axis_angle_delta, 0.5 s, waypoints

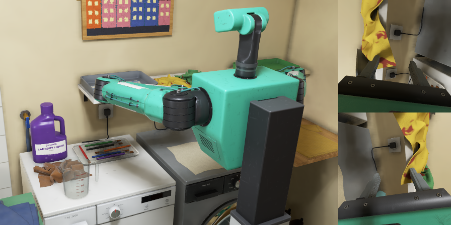R 655 -182 286, 89 14 -42, 42 6 91, 69. L 659 -35 288, 90 -14 -42, -41 7 -91, 69. Base. Camera -997 898 991, 80 -46 -38, -48 -88 5

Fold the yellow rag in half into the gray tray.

right position: 0.6 0.0 1.3; rotation: 0.31 0.95 0.03 0.4; gripper: 4.3
left position: 0.6 0.0 1.3; rotation: 0.43 0.40 0.81 0.6; gripper: 4.2
base: 0.0 0.0 0.0
